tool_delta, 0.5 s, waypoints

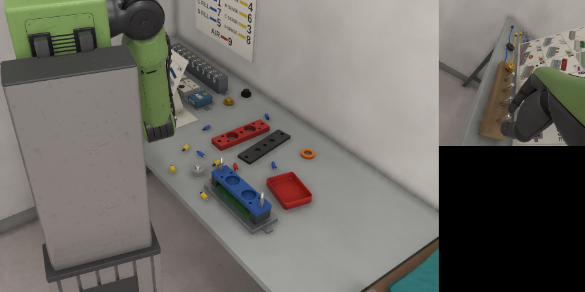R -272 1027 1485, 11 99 12, -40 -7 91, 9, tips 15 29 124, 15 64 125, 6 43 75, -10 40 66. Base. Camera 1085, 1 60 80, 100 -2 0

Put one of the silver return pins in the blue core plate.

R500500500500500500491t500508500i501492500m500500500r500500500 B500500500
